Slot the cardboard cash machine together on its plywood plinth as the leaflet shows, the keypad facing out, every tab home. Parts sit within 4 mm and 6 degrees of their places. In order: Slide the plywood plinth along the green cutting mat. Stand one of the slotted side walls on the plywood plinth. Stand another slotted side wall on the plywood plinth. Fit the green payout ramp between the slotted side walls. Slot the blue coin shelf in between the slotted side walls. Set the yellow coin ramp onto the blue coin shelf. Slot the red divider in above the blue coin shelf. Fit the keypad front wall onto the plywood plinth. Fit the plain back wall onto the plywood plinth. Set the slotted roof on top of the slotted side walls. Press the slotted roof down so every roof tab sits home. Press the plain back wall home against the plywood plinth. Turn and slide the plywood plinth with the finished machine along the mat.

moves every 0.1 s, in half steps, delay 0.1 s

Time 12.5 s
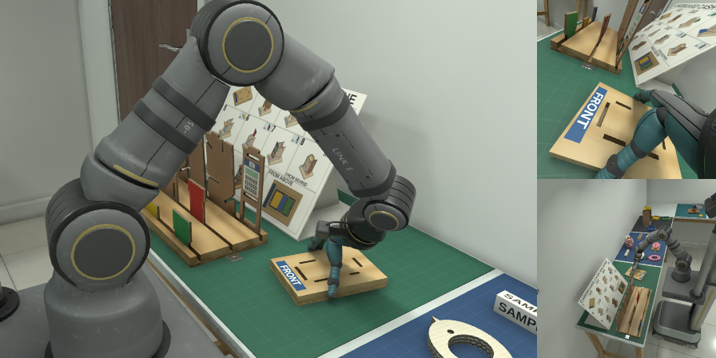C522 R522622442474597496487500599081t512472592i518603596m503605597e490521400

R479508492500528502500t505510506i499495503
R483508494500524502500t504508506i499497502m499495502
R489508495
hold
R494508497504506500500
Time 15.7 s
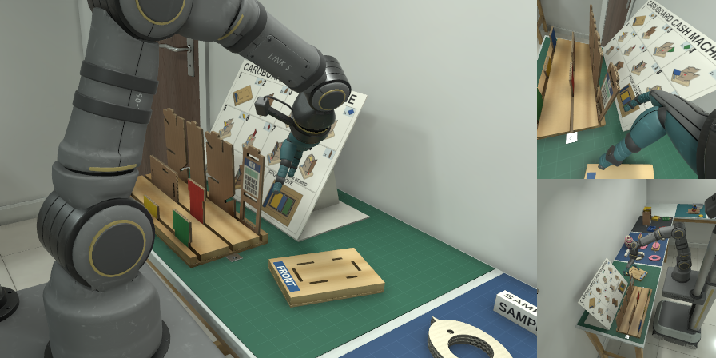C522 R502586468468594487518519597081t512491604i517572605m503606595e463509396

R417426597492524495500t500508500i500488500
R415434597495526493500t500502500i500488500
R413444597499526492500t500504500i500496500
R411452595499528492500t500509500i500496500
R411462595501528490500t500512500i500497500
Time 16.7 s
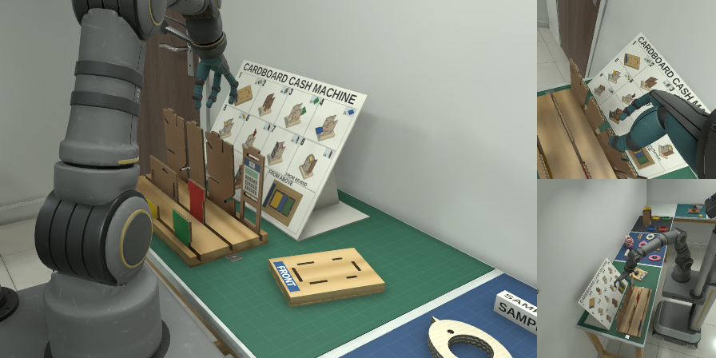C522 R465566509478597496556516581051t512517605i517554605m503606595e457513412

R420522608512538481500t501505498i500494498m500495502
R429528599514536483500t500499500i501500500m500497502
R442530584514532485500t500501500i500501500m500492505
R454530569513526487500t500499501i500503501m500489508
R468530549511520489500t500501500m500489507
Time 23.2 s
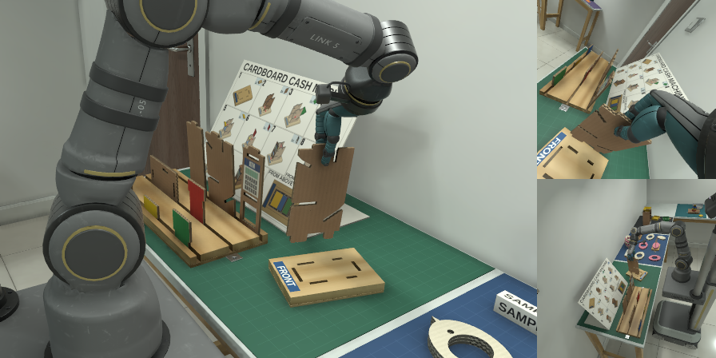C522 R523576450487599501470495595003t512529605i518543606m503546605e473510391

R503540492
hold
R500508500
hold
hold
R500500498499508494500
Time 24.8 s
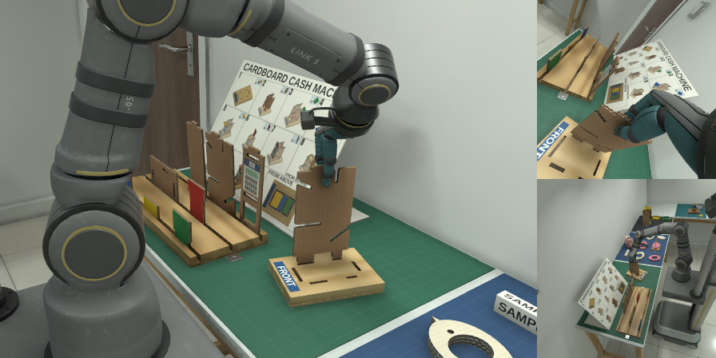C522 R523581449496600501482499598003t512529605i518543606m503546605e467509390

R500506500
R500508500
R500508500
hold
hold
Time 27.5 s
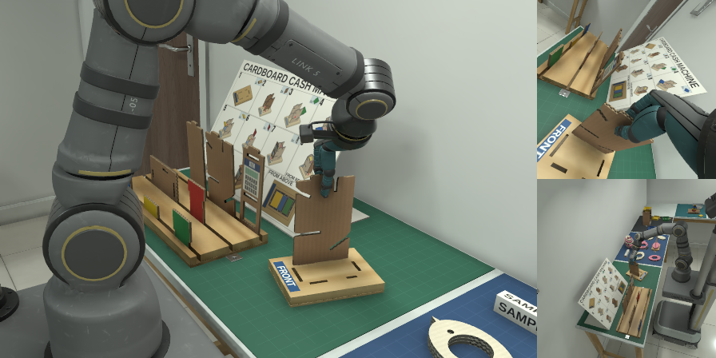C522 R522585449496600501482499598004t512530604i516546605m503548605e468509390

Rt501495500i500507500m500506500
Rt501494500i501507500
Rt500496500
hold
R500496500i501501500
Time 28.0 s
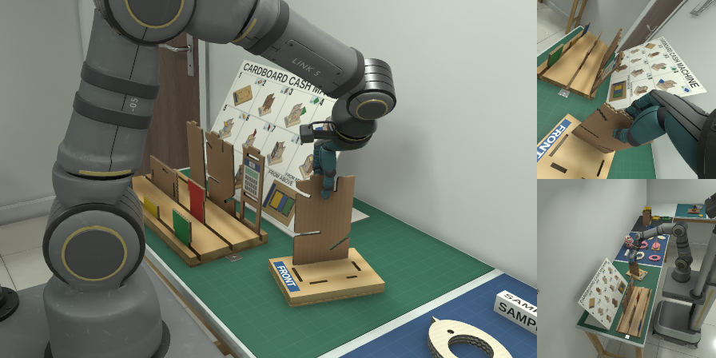C522 R523585449496600501482499598016t513525605i517553605m503553605e468509390

R500480500
R500460500
R500434502498506502500
R499418510496512504500
R491420529491528505500
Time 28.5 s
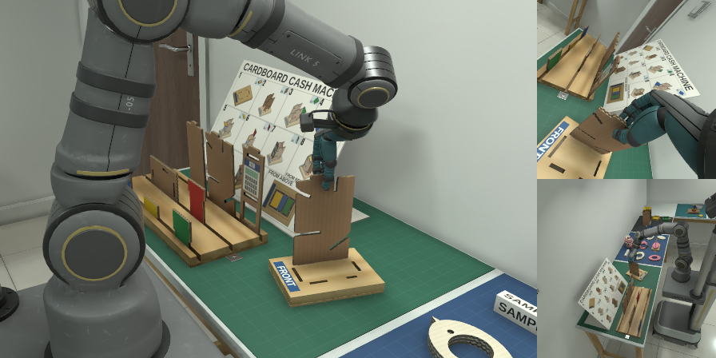C522 R522578449496600500483499599017t513524605i518554605m503554605e465508389

R482436550487540507500
R472464571485550508500
R467488583487552507500
R458504588489552505500
R451508583494550501500
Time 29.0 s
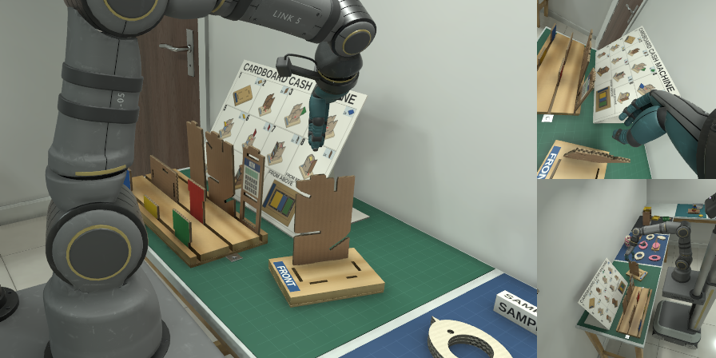C522 R517569461490599493513508599017t513524605i518554605m503554605e461508390

R441508574496546500500
R434504565498544498500
R431502557500542498500
R430502553502540498500
R432502547504538496500
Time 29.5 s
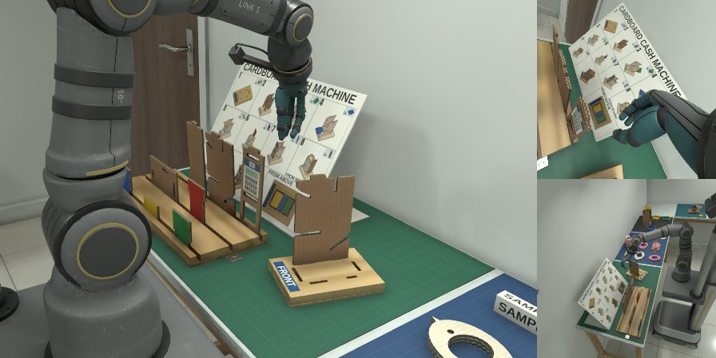C522 R504570476489599493544511589017t513524605i518554605m503554605e457507391

R433504545506536497500
R435504545506534497500
R437504543508532497500
R439506544508530497500
R439506542511528495500
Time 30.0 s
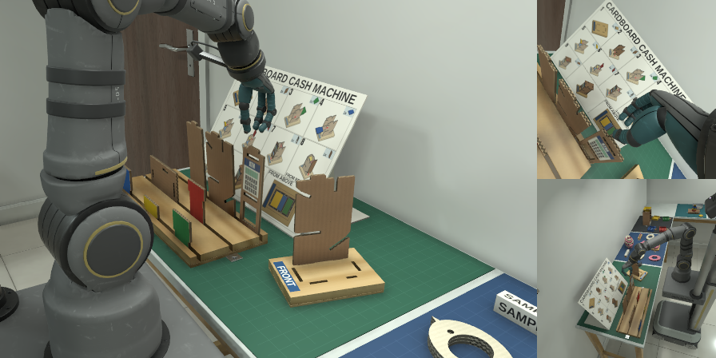C522 R490571486491600500565506575017t513524605i518554605m503554605e454507391

R441508540513528495500
R448506536513526495500
R454508531512522497500
R463510526510518499500
R472516519508514499500
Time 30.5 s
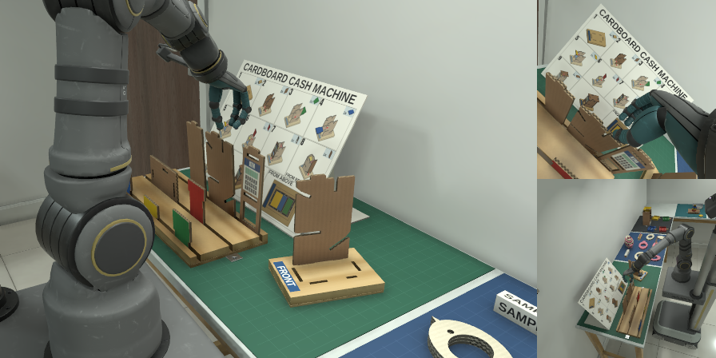C522 R478572494495599509578498562017t513524605i518554605m503554605e456508395

R483520512
R491518505
R498510502502502500500
hold
hold
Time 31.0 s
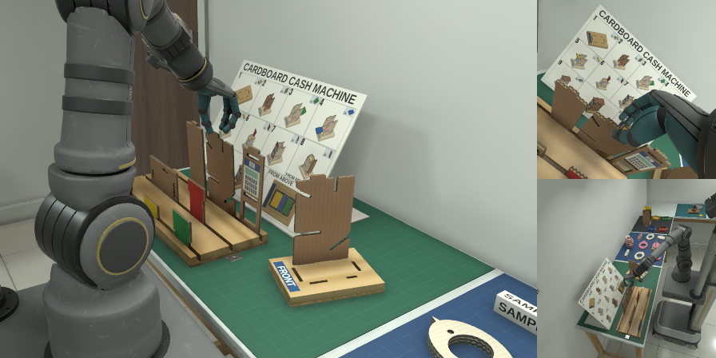C522 R475576496496599513581496558017t513524605i518554605m503554605e457508397

hold
hold
hold
R504500498
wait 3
R504506498
R504516498
R504528498
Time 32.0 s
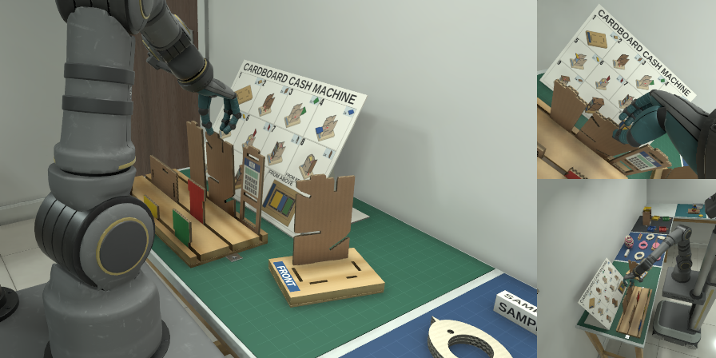C522 R475577496496599513581496558017t513524605i518554605m503554605e457508398

R504536500
R504542500
R502542500
R502534500
R502522498t500503500i500497500m500497500
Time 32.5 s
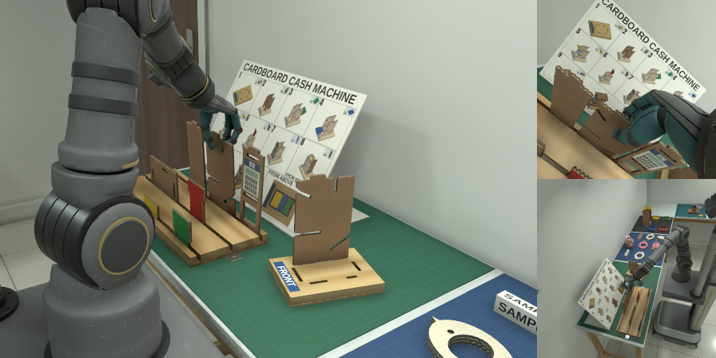C522 R476585497496599513581496558017t513524605i518554605m503554605e459509400

Rt500505500i500495500m500495500
Rt500505500i500494500
R502500500t500505500i500494500m500495500
Rt500505500i500494500m500495500
Rt500505500i500494500m500495500
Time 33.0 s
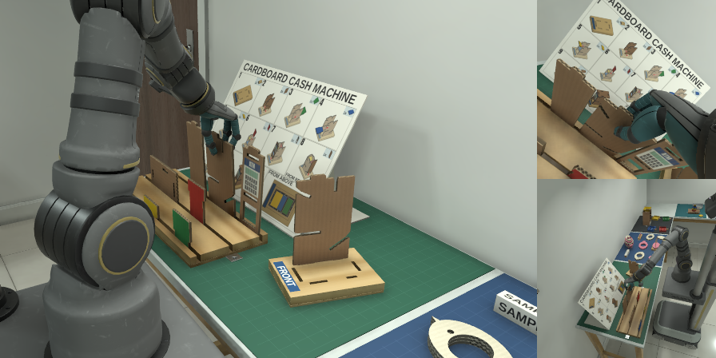C522 R476586497496599513581496558004t513530605i518547606m503547605e460509401

Rt500500499i500495500m500494500
Rt500503498i500497498m501499499
hold
Rt501505499i500499499
R502496498
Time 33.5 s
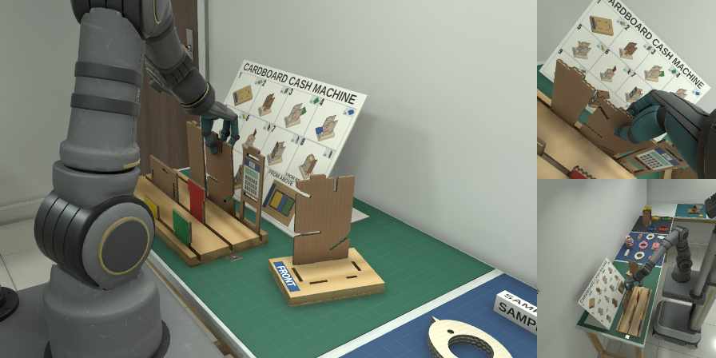C522 R476586497496599513581496558003t513530604i518545605m504546605e460510401

R502482498
R502464498498500502500
R503440494496500504500
R504420486493500505500
R504402464491498509500
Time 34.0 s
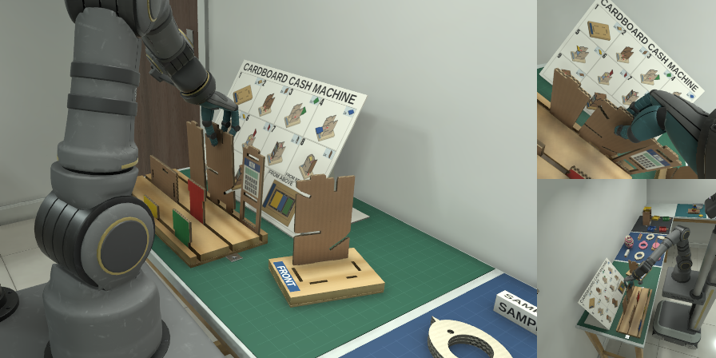C522 R476578496494599511581498558003t513531605i518546606m504546605e458509398

R507390440489496511500
R507386416487492513500
R509390400487490513500
R516400389488486515500
R527414382490484515500
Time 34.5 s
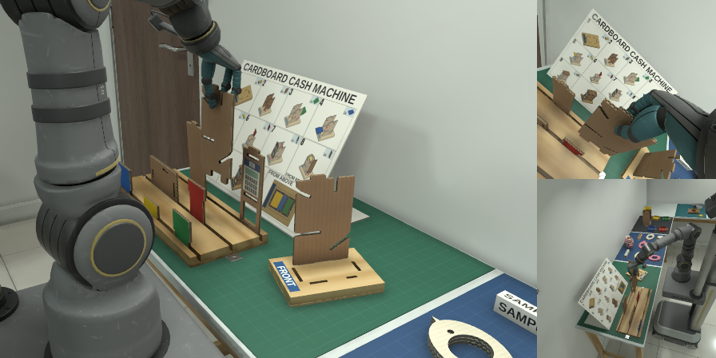C522 R477556479486599502578510562003t513531605i518546606m504546605e445507383

R549444381492478515500
R571478385494474513500
R589518401496470514500
R596544418501466510500
R592556436503462508500
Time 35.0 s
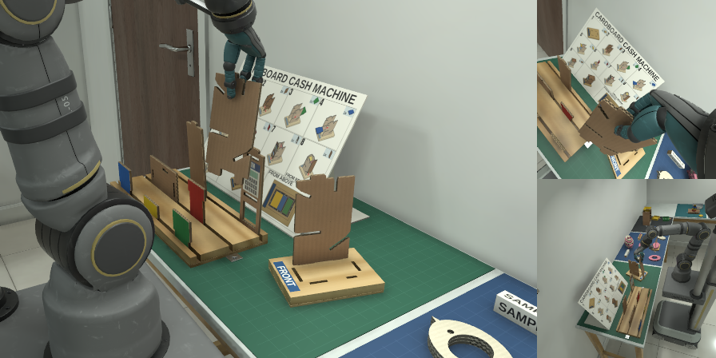C522 R491552457476597496563519575003t513531605i518546606m504546605e441509374

R587558445506460505500
R578554452508460503500
R573552456508458501500
R569546459510458499500
R565544461510456499500
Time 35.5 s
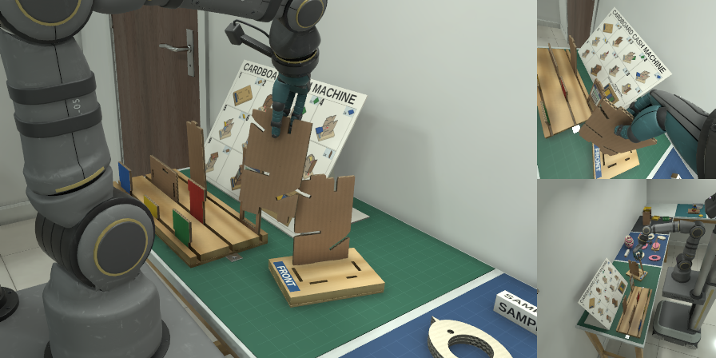C522 R507563446475597494538515591003t513531605i518546606m504546605e449507377

R562542463512454497500
R561540462513452495500
R558538464515450494500
R556536466515448494500
R552536470515448492500
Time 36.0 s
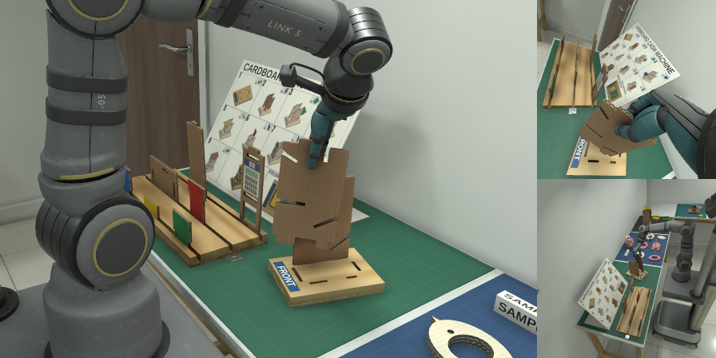C522 R519571439479598496505505600003t513531605i518546606m504546605e460507387

R545536473515450492500
R537532478513456491500
R528530481511464493500
R519528488509474495500
R511528493506482497500
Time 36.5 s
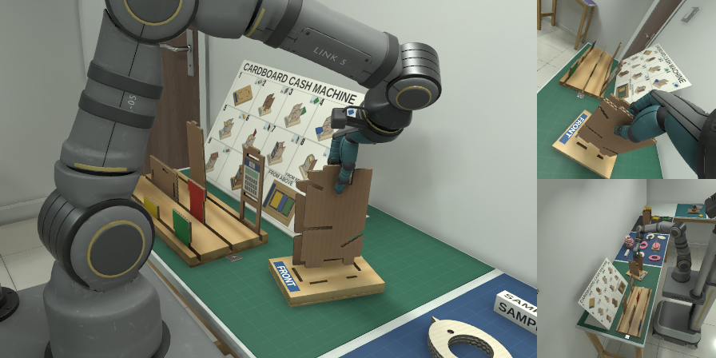C522 R527578434485599499475497597003t513531605i518546606m504546605e471510394

R504520496
hold
hold
hold
hold
hold
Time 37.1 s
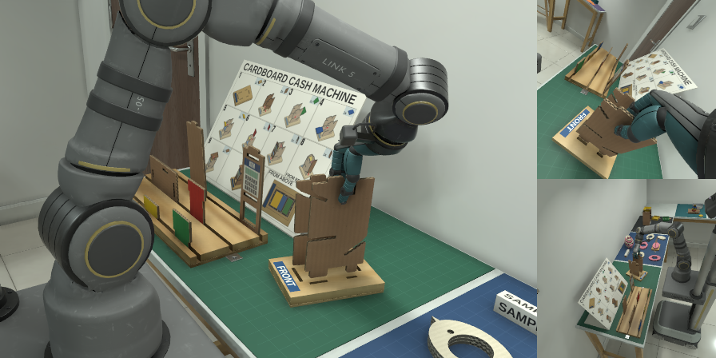C522 R528581434486599500471495595003t513531605i518546606m504546605e473511395

R500500502
hold
hold
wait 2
R500502502496500498500
R500504504492502497500
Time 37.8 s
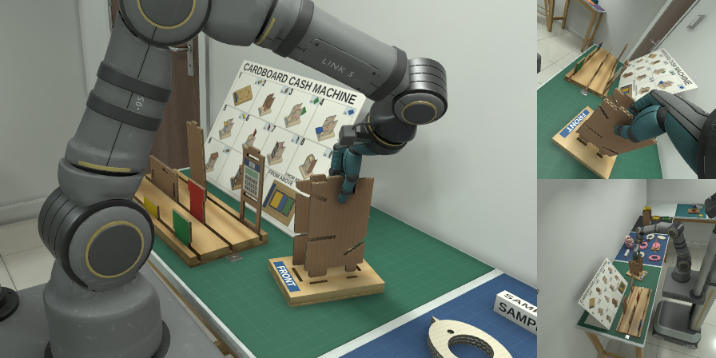C522 R528581434486599500471496595003t513531605i518546606m504546605e472511395

R500506504492502497500
R502506502
hold
R502504500
hold
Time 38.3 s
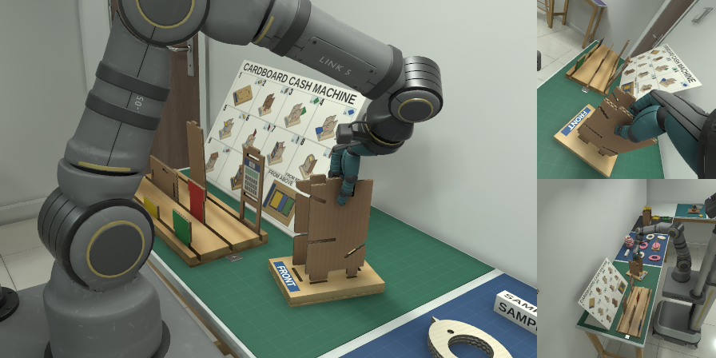C522 R527582435487599497471500596003t513531605i518546606m504546605e472511395

R500504500
R500506498
R500508498
R502508498
R502508500
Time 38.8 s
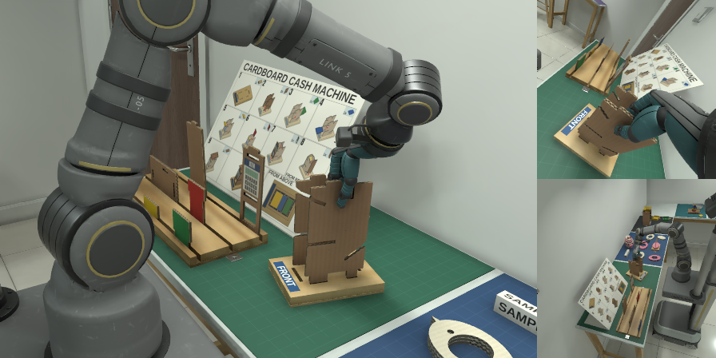C522 R527583435487599497471499596003t513531605i518546606m504546605e472511395

hold
hold
hold
hold
Rt501505499i499497499
Rt502511496i499493497m500497499
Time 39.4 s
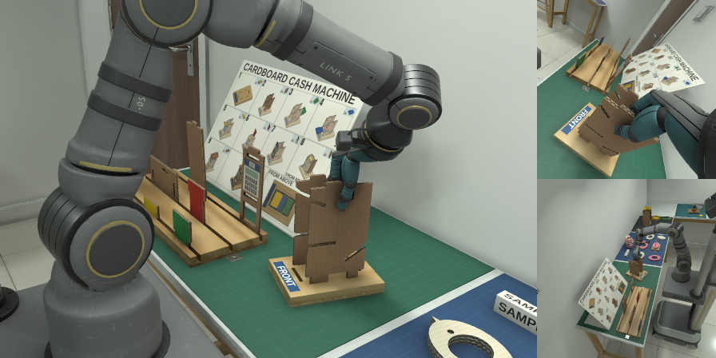C522 R528584435487599497472500596003t513531605i518546606m504546605e473511396

R500504500t503517493i499489495m500495498
R502508500t503519492i499487494m500494497
R502510500
R502512500
R500512500
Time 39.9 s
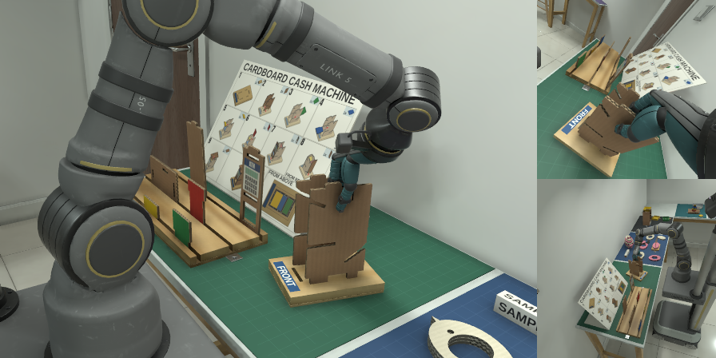C522 R528586435487599497472500596000t514532604i518545605m504546605e473511396

R500512500
R500512500
R502512500
hold
hold
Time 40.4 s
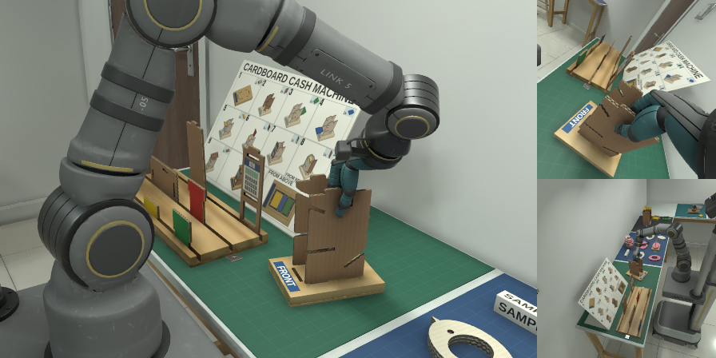C522 R528588435487599497472499596000t514532604i518545605m504546605e474512397

hold
R500502496
R502500496t501514495i499491496m500496498
Rt500505499i500497499m500499500
R502500498t500499500i500501500m500501500
Rt500499500i500501500m500501500
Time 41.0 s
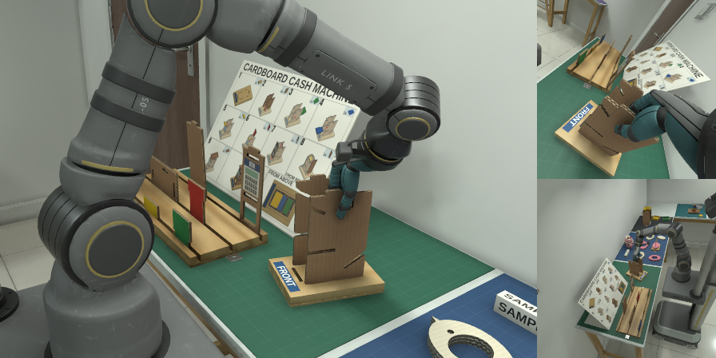C522 R528588434487599497471499596002t513531605i519546605m504546605e474512396

Rt500498500i500502500m500502500
Rt500498500i500502500m500503500
Rt500495500i500508500m500506500
Rt500495500m500506500
hold
Ri499502500
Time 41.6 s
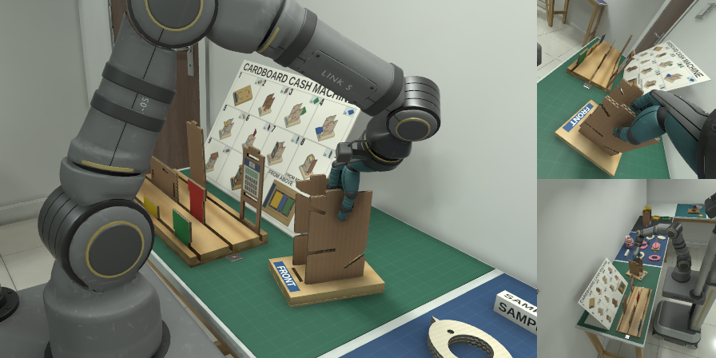C522 R528588434487599497471500596015t513526605i518553605m504553605e474512396

hold
Re496502516
Re493504525
R500500500e490506537
Re490508539
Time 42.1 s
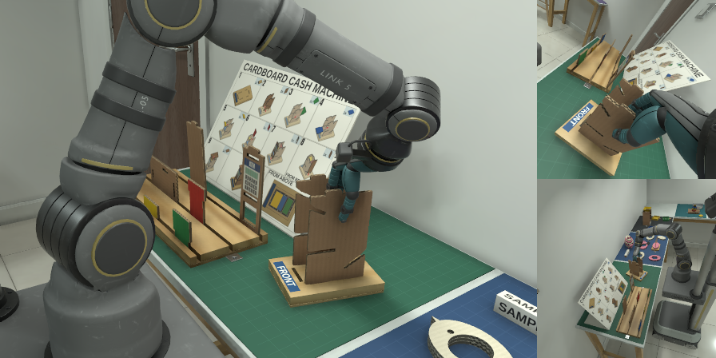C522 R528588434487599497472499596017t513525605i517554605m504554605e473512400

Re491510543
Re491514547
Re490518551
R502492500e489514541
R502476500
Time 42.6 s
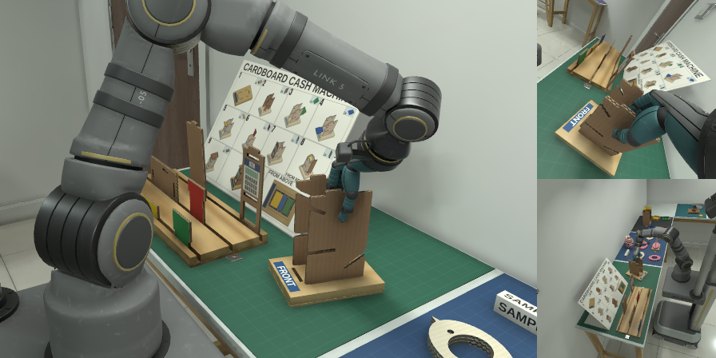C522 R528588434487599497472499596017t513525605i517554605m504554605e471515409

R500452498500502500500
R496428498500504500500
R484420498500510498500
R468430500500518496500
R452450501500526496500
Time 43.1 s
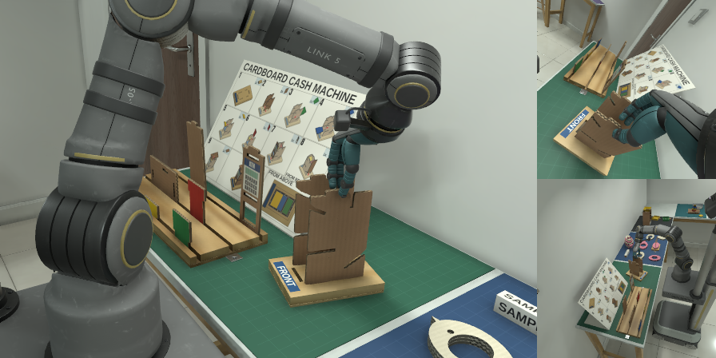C522 R526575434489599497476500597017t513525605i517554605m504554605e465511402

R442466500500530498500e460476302
R421484501502538498500e462504276
R399494505503546494500e443530292
R378502515503552490500
R372506526501554490500
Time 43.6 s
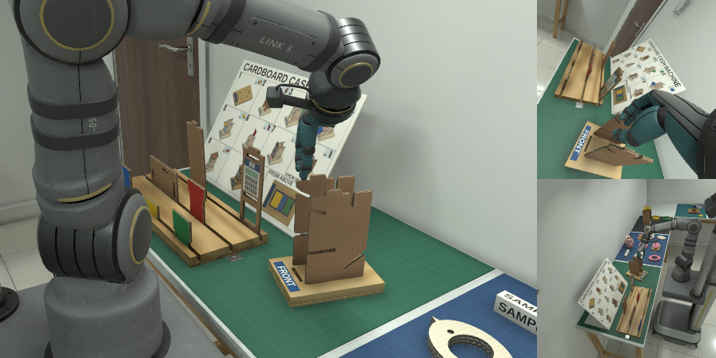C522 R508572435492600501505499600017t513525605i517554605m504554605e454511361

R381514539501552494500
R396518553498550496500
R408520564498546498500e445510502
R420520572500544498500e466500518
R425526574500542498500e481492528
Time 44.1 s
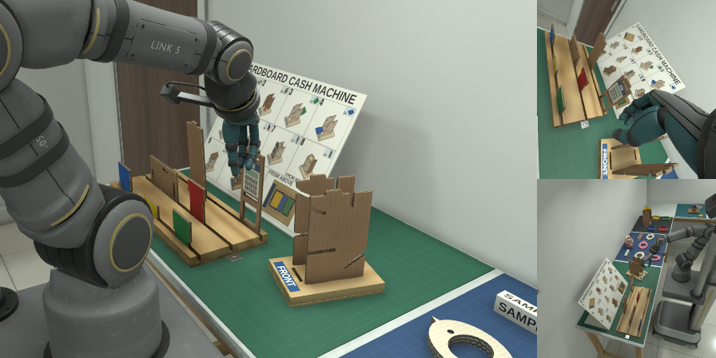C522 R486575446497600502540499592017t513525605i517554605m504554605e438516355

R428532570500542498500e477486542
R425544562500542500500
R424556554500544500500
R427566542500542500500
R434572533500540500500e461498564
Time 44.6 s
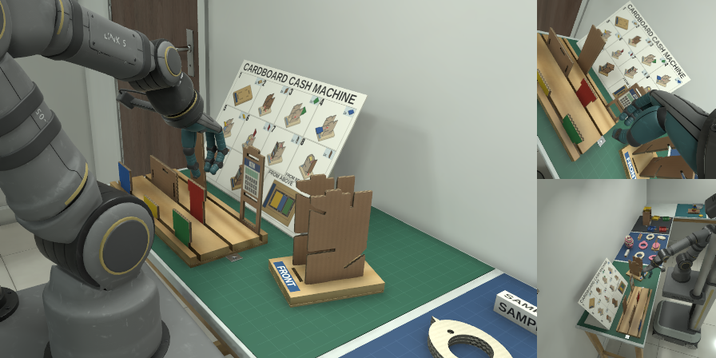C522 R470585458500600502566499575017t513525605i517554605m504554605e430513366

R447572522500536500500e467500559
R462570516498532500500
R477560510498524500500
R489550505498516500500
R496532502
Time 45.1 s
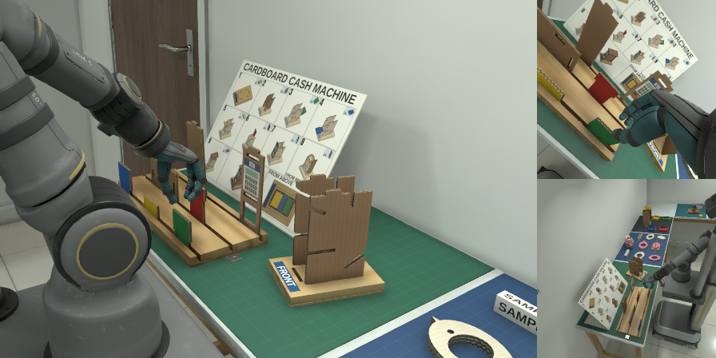C522 R462598462501600500581499559017t513525605i517554605m504554605e424514378

R502518498
R502506498
hold
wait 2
Re510496501
Re518492500
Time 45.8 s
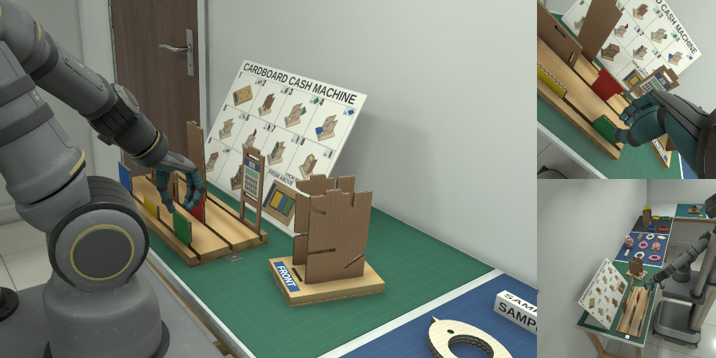C522 R462601462501600500581499558017t513525605i517554605m504554605e424514379

R502500500e526488503
R504506500500500502500e521490508
R504516502e513494513
R504528500e504498523
R504538500e495502530
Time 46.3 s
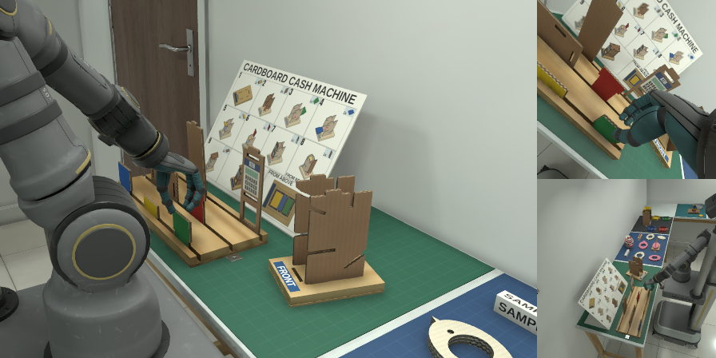C522 R462602462501600500581500558017t513525605i517554605m504554605e427512381

R502542498
R502542500
R502534500
R502522500t500503500i500497500m500498500
Rt500506500i500495500m500495500e503500510
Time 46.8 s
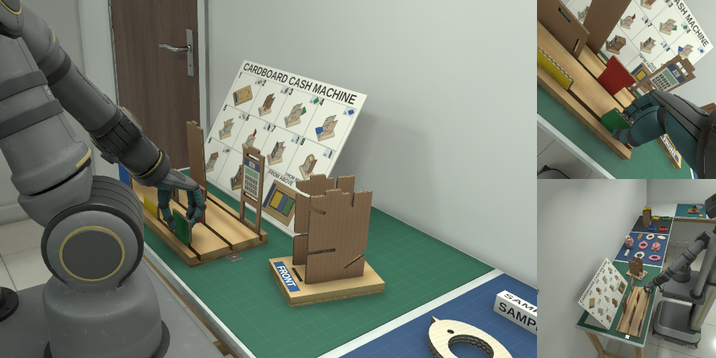C522 R462611462501600500581500558017t513525605i517554605m504554605e425513387

R502504500i500495500
Rt499505500i500494500m500495500
Rt499505500i500494500m500495500
Rt500505500i500494500m500495500
Rt500501500m500495500
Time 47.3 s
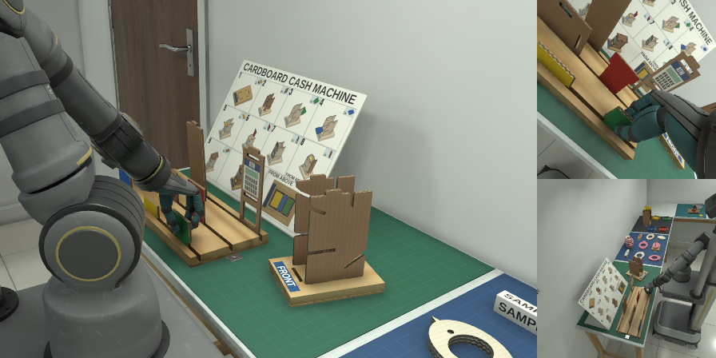C522 R462612462500600500581500558004t512531605i518547606m504547605e425513388

Rt500504498i500497498m500500499
hold
hold
R502496498i500498499
R502486498
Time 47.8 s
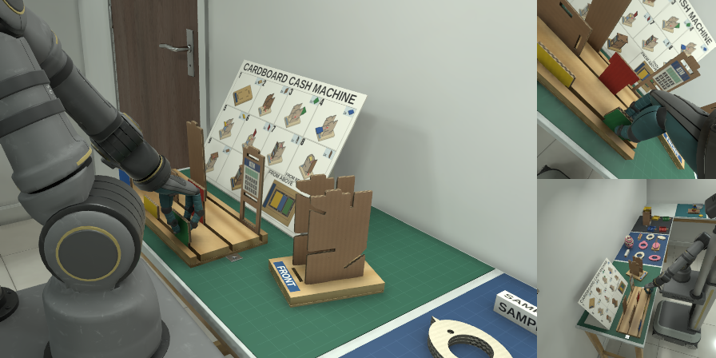C522 R462612462500600500581500558003t512531604i518546605m504547605e425513388

R502470498
R504452500
R512440499500500502500
R539432494500502504500
R572430490497502506500
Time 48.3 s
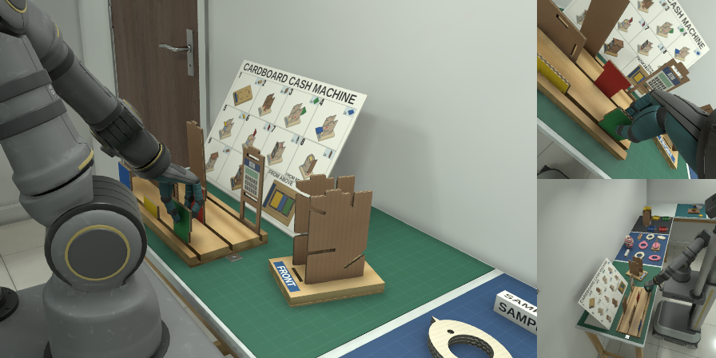C522 R463603462500600500581500558003t512532604i518546605m504548605e430511381

R610444484497504510500
R637460483494504513500
R653478481494506517500
R659486483492506519500
R662490492492508521500t501503500m500498500
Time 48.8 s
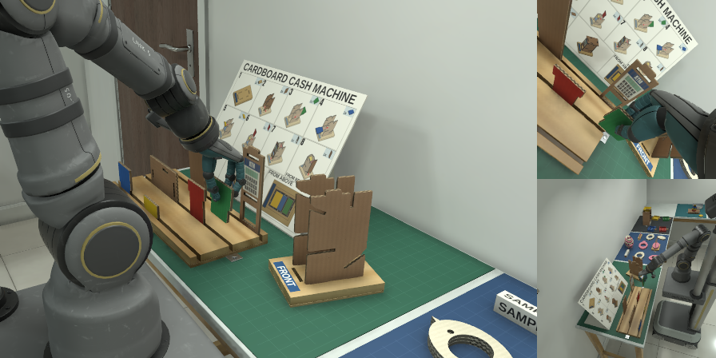C522 R486594459490599497582510556003t512532604i518546605m504548605e443508382

R661492504489508525500
R655494519487508527500
R645494534487508531500
R630496545485510530500
R617496549487510531500
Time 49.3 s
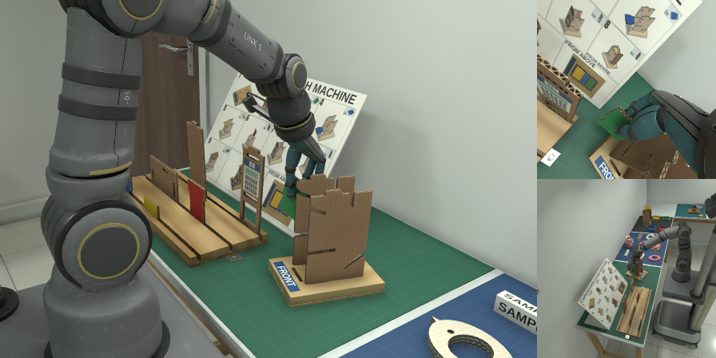C522 R518592462470595489581531549003t513531605i518546605m504547605e469510397

R608500542485510530500
R604506524485510530500
R602518485482512534500
R594528450480514538500
R579532424477516542500
